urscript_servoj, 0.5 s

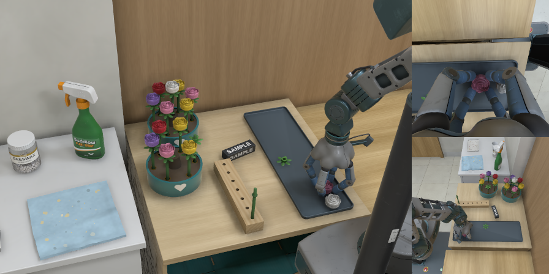R joints 54 -88 7 142 0 31 -99, 361 3 30, 0 0 -100, -68 73 0, 36, tips 0 -27 158, 28 0 158, 0 28 158, -28 0 158. Torso joints 531. Base. Camera -561 643 1059, 74 -24 -63, -29 -96 2
servoj([0.9485, -1.5369, 0.1258, 2.4766, -0.0037, 0.5388, -1.7304])
rq_move(198)
set_thumb([0.000, -0.027, 0.158])
set_index([0.028, 0.000, 0.158])
set_middle([0.000, 0.028, 0.158])
set_ring([-0.028, 0.000, 0.158])
set_torso([0.531])
set_base([0.000, 0.000, 0.0000])

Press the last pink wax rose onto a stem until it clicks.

rq_move(224)
set_thumb([0.000, -0.019, 0.153])
set_index([0.014, 0.000, 0.151])
set_middle([0.000, 0.014, 0.151])
set_ring([-0.014, 0.000, 0.151])
set_base([0.000, 0.000, -0.0001])
